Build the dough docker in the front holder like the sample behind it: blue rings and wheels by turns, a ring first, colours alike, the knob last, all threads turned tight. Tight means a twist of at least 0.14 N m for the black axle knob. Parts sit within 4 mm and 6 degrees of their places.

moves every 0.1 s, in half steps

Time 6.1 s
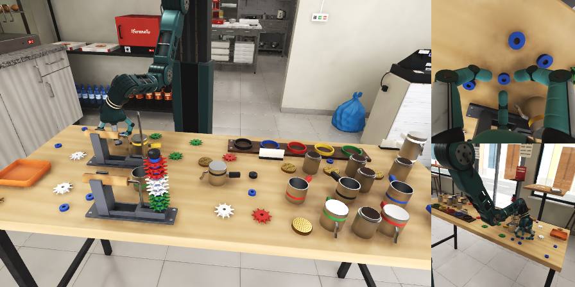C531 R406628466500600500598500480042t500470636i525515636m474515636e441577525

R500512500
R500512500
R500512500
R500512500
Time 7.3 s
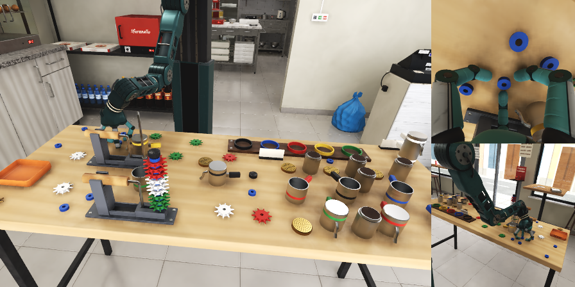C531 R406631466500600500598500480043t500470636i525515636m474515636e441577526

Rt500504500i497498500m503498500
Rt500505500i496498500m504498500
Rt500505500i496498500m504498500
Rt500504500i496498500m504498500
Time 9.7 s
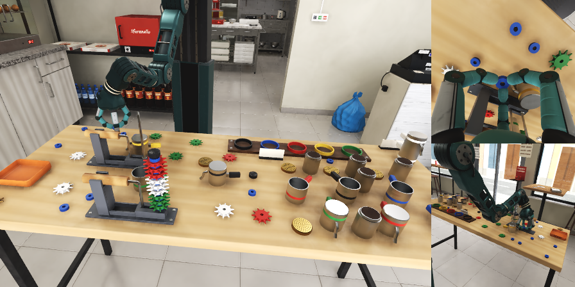C531 R409610461499600500600501493018t500481635i514508635m485509636e442573520

R528402454500478500500
R534404451500478500500
R538408449502480500500
R545412446502484500500
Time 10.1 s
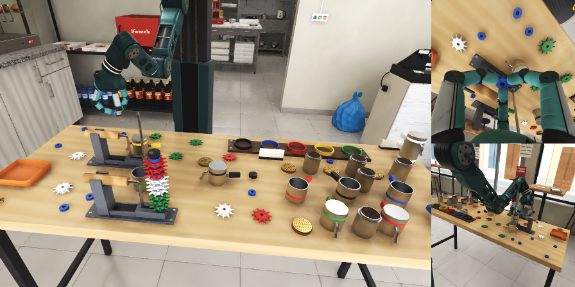C531 R415591451499600500600501508018t500481635i514508635m485509636e443564510

R551418443500486498500
R561430440498486498500
R571442438500488500500
R577460439500490500500
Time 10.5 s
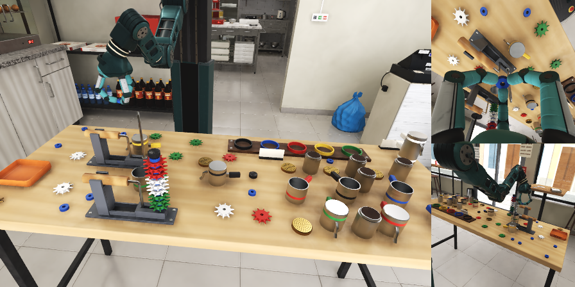C531 R427576439500600500598500518018t500481635i514508635m485509636e449550499

R575476444500492500500
R563488455498492500500
R544494468
R520498483
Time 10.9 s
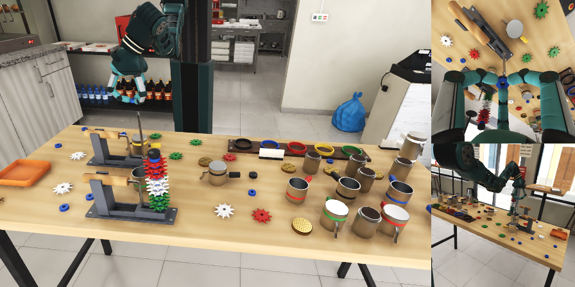C531 R440572429499600500597501523018t500481635i514508635m485509636e456540494

hold
hold
hold
R500500500t500504497i493496495m508495495
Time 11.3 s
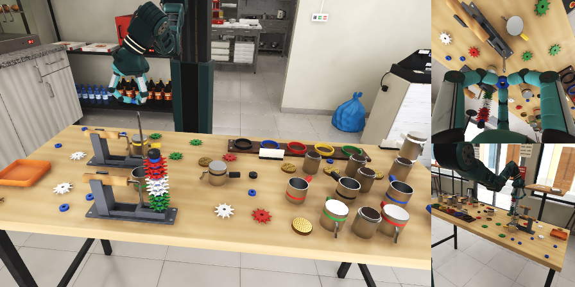C531 R441572429499600500597501523018t500481635i514508635m485509636e457539494

R500504500t500508495i487493491m513492491
R500508502t500510494i485491489m515491489
R500512502
R500512502500498498500i485491488
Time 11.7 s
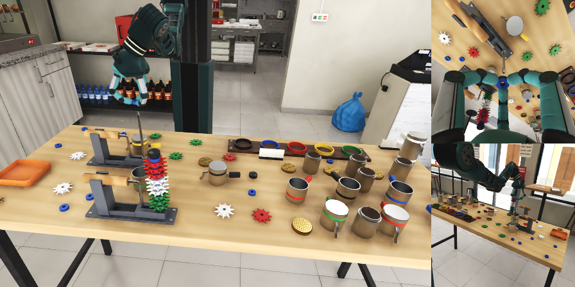C531 R441574429499600500597501523018t500482635i514508636m485509636e457540494

R500514502m516491488
R500512502
R500512502
R500512502
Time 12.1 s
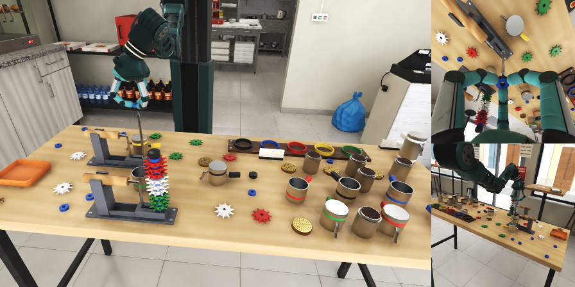C531 R441576429500600500597500524018t500482635i514508636m485509636e457542495

R500512502
R500512500502500500500
R500512500
R500512500
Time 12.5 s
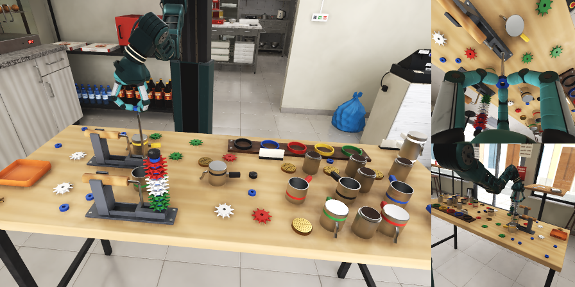C531 R441579429500600500597500523018t500482635i514508636m485509636e457543495

R500512502
R500512500
R500512500
R500512500
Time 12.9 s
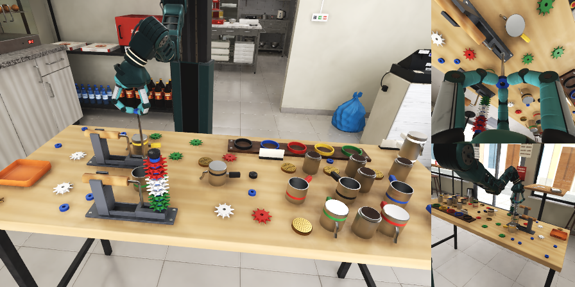C531 R441581429500600501597500524018t500482635i514508636m485509636e457544496

R500512500
hold
hold
hold
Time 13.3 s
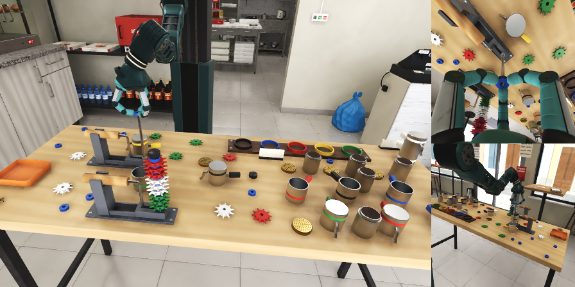C531 R441583429500600501597500523018t500482635i514508636m485509636e457544496

R500514500498500500500
R500532500
R500554502
R500564500
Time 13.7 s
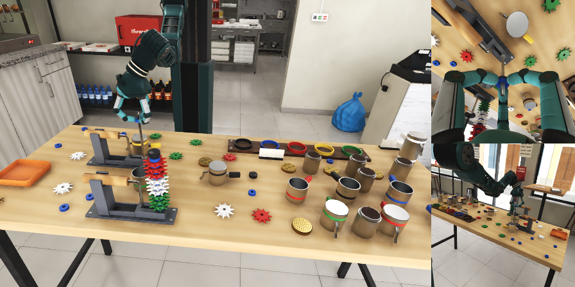C531 R441590429500600500597500524018t500482635i514508636m485509636e457547497

R500564500
R500558500
R500542500
R500528500
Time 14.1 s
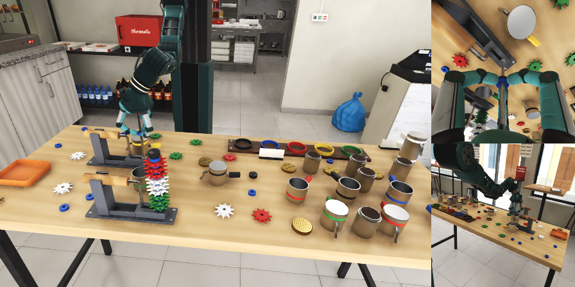C531 R441601429500600500597500523018t500482635i514508636m485509636e457550499

R500512500
hold
R500500500
hold
Rt500508495i488493491m512493491
Rt500503499i495497498m504497498
Rt500499500i501500500m499500500
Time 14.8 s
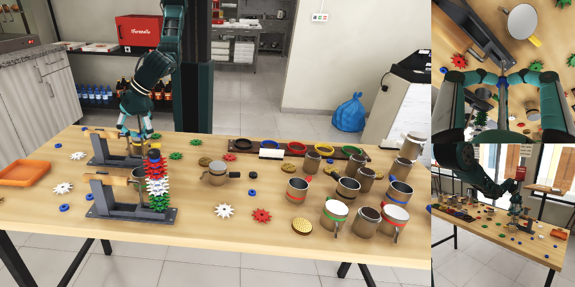C531 R441602429500600500597500523018t500482635i514508636m485509636e457550499

R500498500t500498500
R500494500t500498500i502501500m499501500
R500478500t500497500i502501500m498501500
R500458500t500495500i506504500m495503500
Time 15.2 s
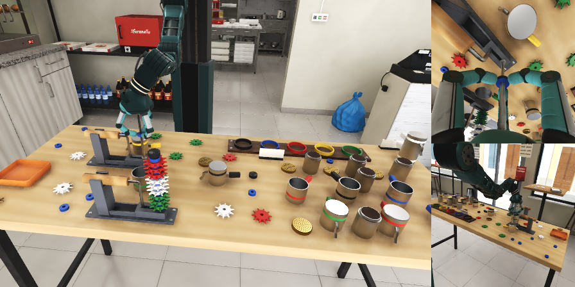C531 R441601429500600500597500523023t500479635i516509636m483510636e457550499

R500428500t500489501i511506500m490506500
R500406500t500489502i511507501m489506501
R500398500i508505502m492505502
R506410503502498500500
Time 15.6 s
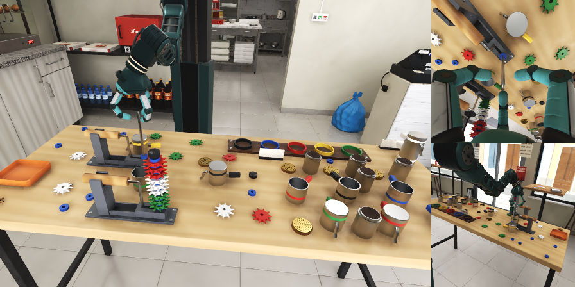C531 R441583429500600499597500523047t500468637i527516637m473516637e457545497

R525428505502490500500
R550450510500480500500
R575484516500472502500
R590518522500468502500
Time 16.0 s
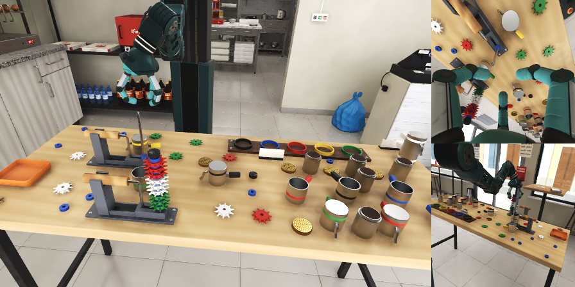C531 R450573431500600499594500535050t500467638i529517638m471517638e462545496

R589552529502464500500
R573576533502462500500
R545596534500464498500
R518606532500466498500
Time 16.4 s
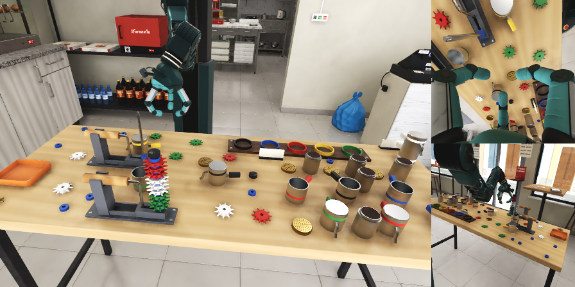C531 R465587437499600500582501558050t500467638i529517638m471517638e468558506

R501612524500466498500
R498614514500466500500
R497614508500468500500
R499608506500470500500
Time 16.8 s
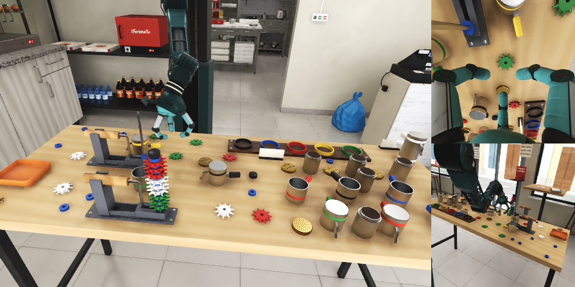C531 R465610441500600500566500576050t500467638i529517638m471517638e465570516

R498584502498476498500
R498558502498482498500
R498528500498490500500
R500510500
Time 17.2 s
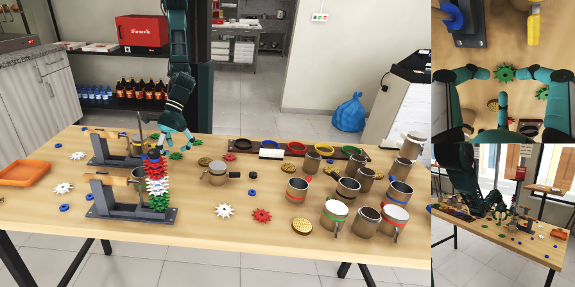C531 R465623441500600500555500584050t500467638i529517638m471517638e464574521

R502500500500500500500
hold
R500502500
R500520498
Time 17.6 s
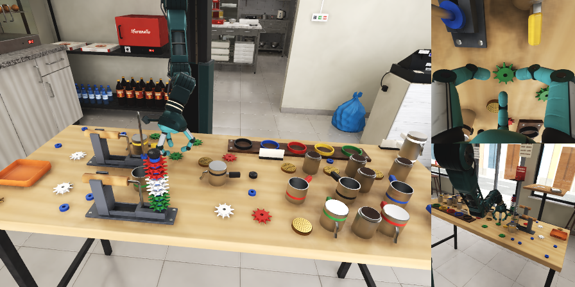C531 R465623441500600500555500584050t500467638i529517638m471517638e464574521

R500538498
R500540498
R500532498
R500518500
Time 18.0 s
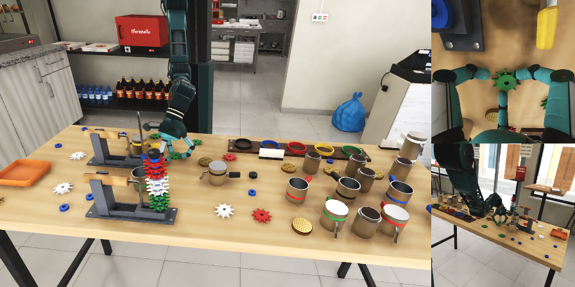C531 R465631441500600500555500584050t500467638i529517638m471517638e464574521

R500506500500500500500
hold
hold
Rt500503499i498499499m502499499
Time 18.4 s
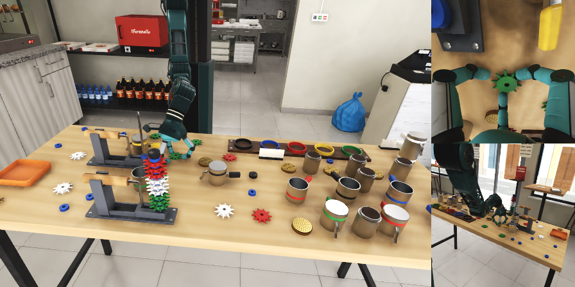C531 R465631441500600500555500584049t500467638i529517638m471517638e464574521

Rt500506499i496498499m504498499
Rt500505499
Ri496498499m504498499
Rt500502500i495497500m505497500
Rt500506500i499500500m501500500
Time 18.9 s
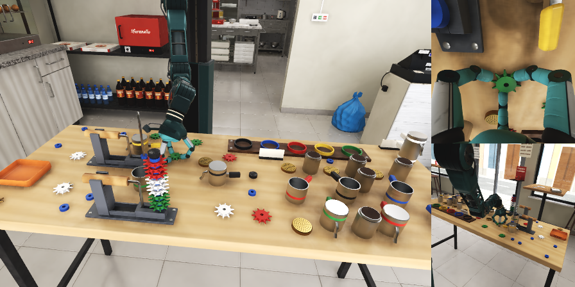C531 R465631441500600500555500584040t500473637i525515637m475515637e464574521

Rt500505500
Ri500500499m500500499
Rt500502500
Rt500502500
Rt500502500
Rt500502500
Rt500502500
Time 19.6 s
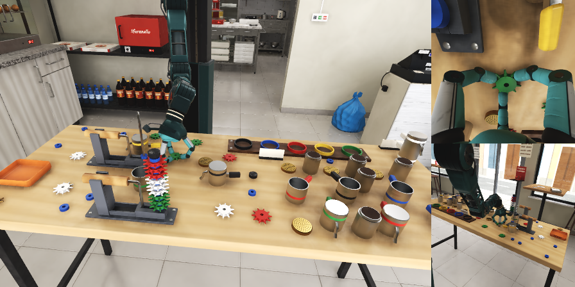C531 R465631441500600500555500584037t500479637i526515637m474515637e464574521

Rt500502500
Rt500502500
Rt500502500
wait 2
Rt500498499
Rt500500498i496498498m504498498
Rt500502497i493496497m507496497
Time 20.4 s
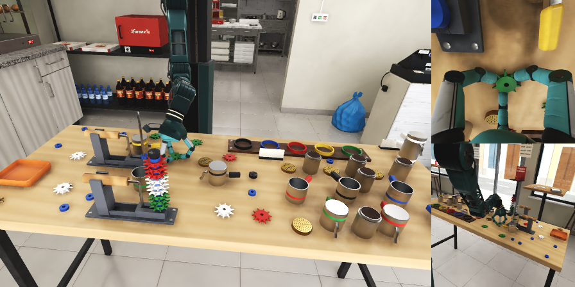C531 R465631441500600500555500584037t500479636i526515637m474515637e464574521

Rt500504497i492495496m508495496
hold
hold
R500488500500502500500t500501500i497498499m503498499
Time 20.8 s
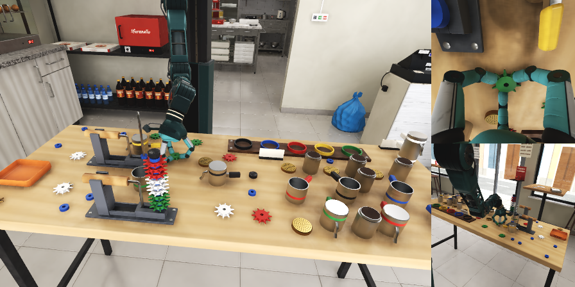C531 R465631441500600500555500584033t500480635i524514636m476514636e464574521

R500470500500504500500
R500442498500508500500
R500420498500514500500
R499402496500518500500
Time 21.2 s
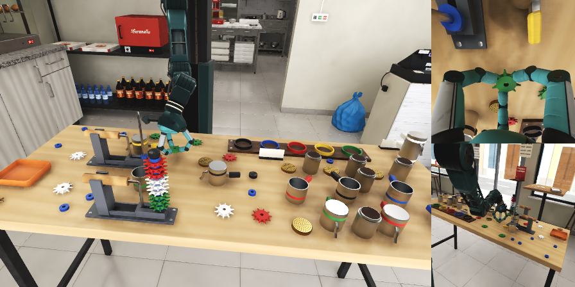C531 R465621441500600500560500580033t500480636i524514636m476514636e464573519

R497392494500518500500
R495390491500514500500
R492392487502510500500
R483394478502504500500
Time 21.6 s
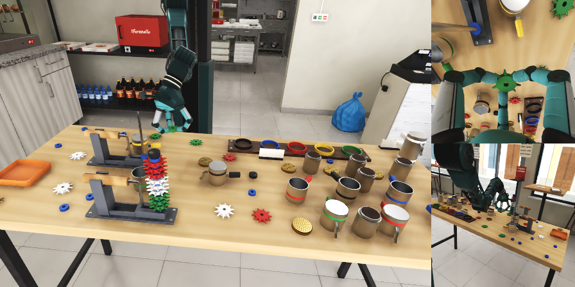C531 R464599439500600500568500574033t500480636i524514636m476514636e465567512

R474396471502498500500
R458406469500490500500
R441414469500484500500
R430432471500484500500
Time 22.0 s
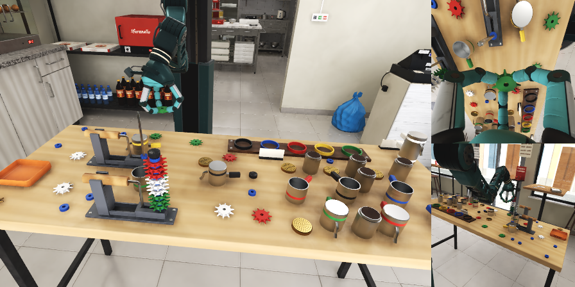C531 R456579433500600500563500577033t500480636i524514636m476514636e462556503

R426448473500490500500
R438468476
R457480479
R480492486
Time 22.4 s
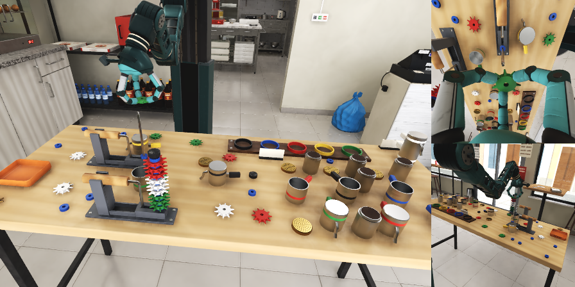C531 R444571428501600500560499580033t500480636i524514636m476514636e454548498

hold
hold
hold
R492516501500500502500
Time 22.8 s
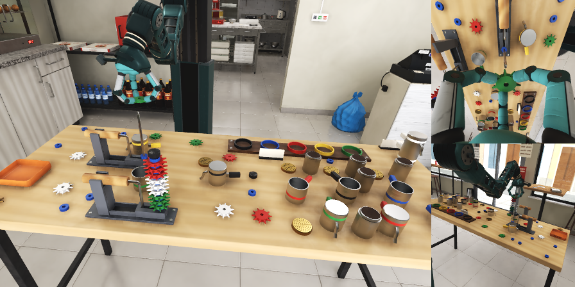C531 R443571427500600500560500580033t500480636i524514636m476514636e454548498

R482532502
R484542504
R492540501
R498536500
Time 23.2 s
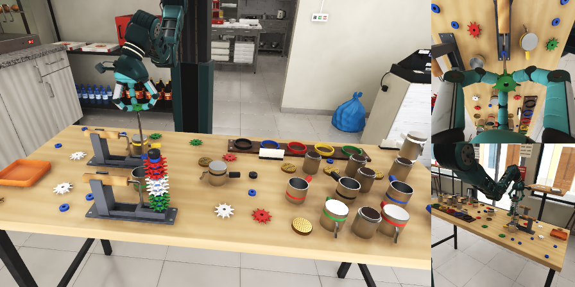C531 R441578428500600500560500580033t500480636i524514636m476514636e453552500

R498530500
R500530500
R500536500
R500552500
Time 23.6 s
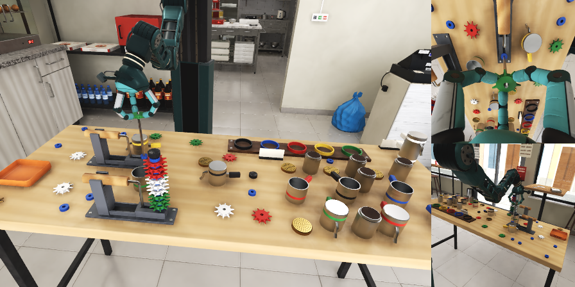C531 R440585428500600500560500580033t500480636i524514636m476514636e453554502

R500566500
R500570502
R500562500
R500546500
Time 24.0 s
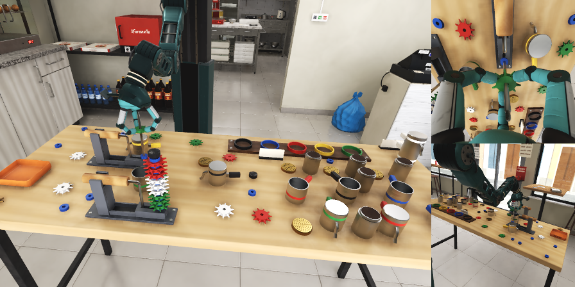C531 R440598428500600500560500580033t500480636i524514636m476514636e453559505

R500530500
R500514500
hold
hold
hold
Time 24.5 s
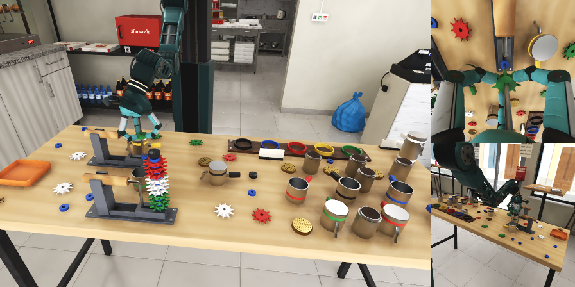C531 R440602428500600500560500580033t500480636i524514636m476514636e453560506

hold
Rt500500499i498499499m502499499
Rt500495501i501500500m499500500
Rt500489502i504502501m496502501
R500494500t500488503i505503502m495503502
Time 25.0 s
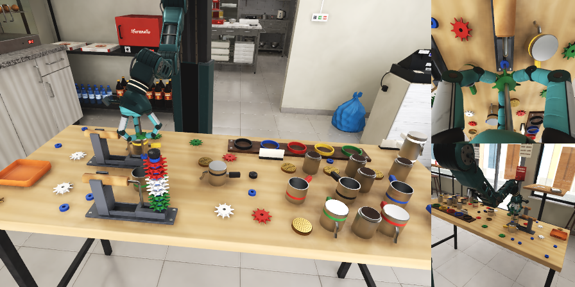C531 R440602428500600500560500580038t500475636i525514636m475514636e453560506

R500480500i505503502m495503502
R500460500i503501501
R500432500t500499500
R500410500
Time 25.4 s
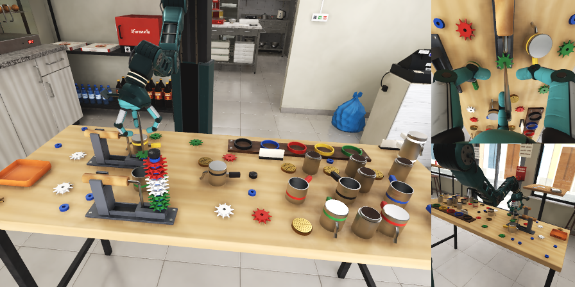C531 R440595428500600500560500580050t500467638i529517638m471517638e453558504

R500402502500500498500
R499410506
R490428519
R483452539
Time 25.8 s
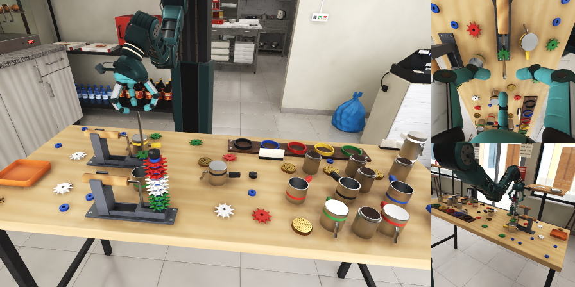C531 R440576429500600499560500580050t500467638i529517638m471517638e452552501

R472486566500502500500
R467516583500504500500
R463546590502506500500
R463564588502508500500
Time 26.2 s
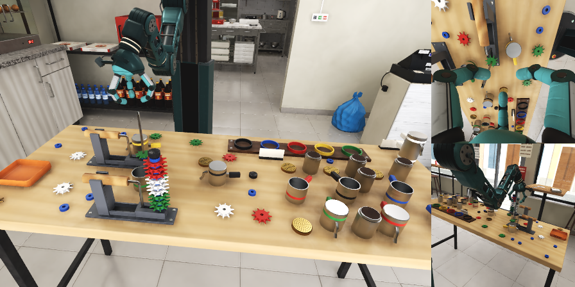C531 R434578444500600499562501579050t500467638i529517638m471517638e449563509

R466576581502508502500
R470580577502508502500
R470582575502510500500
R470582575502510500500
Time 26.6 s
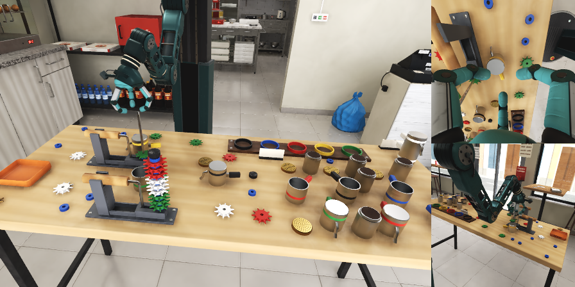C531 R427594461500600499567500575050t500467638i529517638m471517638e447577525

R472584574500510500500
R473586570500508500500
R478590559500508500500
R482588549500506500500
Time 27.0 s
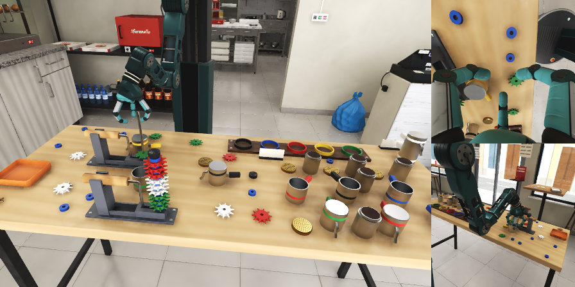C531 R421611475500600499571500570050t500467638i529517638m471517638e447587543

R490574532500504500500
R494552515
R498528502500502502500
hold
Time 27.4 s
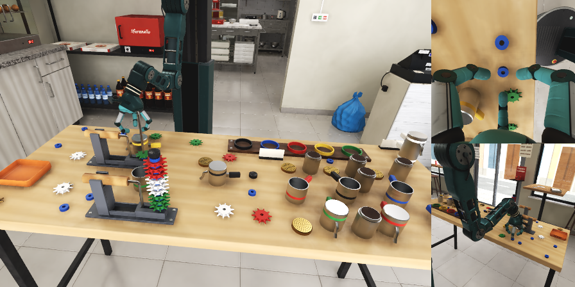C531 R420623479500600500573500569050t500467638i529517638m471517638e449590551

hold
hold
R500510500t500505498i495497498m505497498
R500520500502500498500
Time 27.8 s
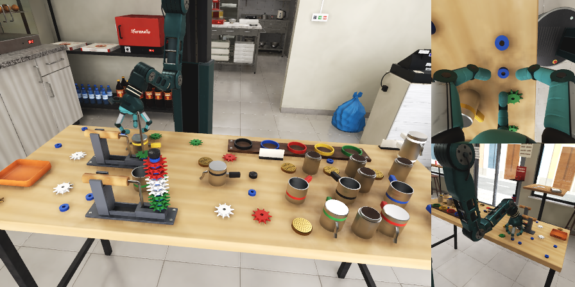C531 R420624479500600500573500569046t500469637i527516637m473516637e449590551

R500524502i496498499
R500520500t500501500i497498500m503498500
R500520500
R500520500t500502500i499500500m500500501
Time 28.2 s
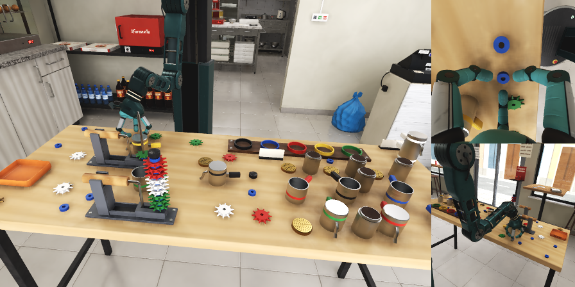C531 R420629479501600500573499568038t500472637i523513637m476514637e449590552

R500518500t500502500i499500500m501499500
R500516500
hold
hold
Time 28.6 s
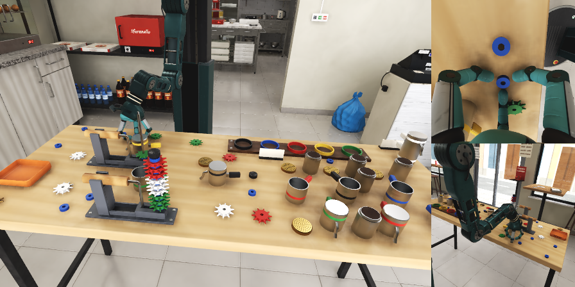C531 R420631479501600500573499568036t500473637i523513636m477513637e449590553

hold
Rt500504500i496497500m505497500
R500500500498500502500
Rt500504500i496497500
Rt500503500i496497500m505497500
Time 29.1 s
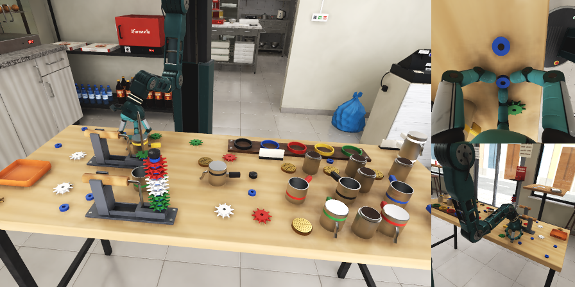C531 R420631479500600500573500569027t500478637i519511637m482511637e449590553

Rt500503500i496497500
Rt500503500i496497500m505497500
R500500500500498500500t500504500i496497500m505497500
Rt500500499i499500499m501500499
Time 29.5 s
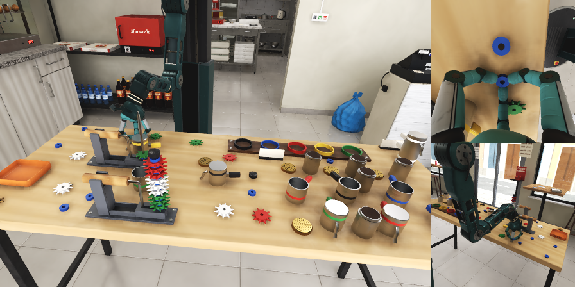C531 R420631479500600500572501569019t500480637i515509637m486508637e449590553

Rt500501498i497498497m503498497
Rt500503497i494497495m505497495
Rt500505497i493496495m507496495
Ri494496496
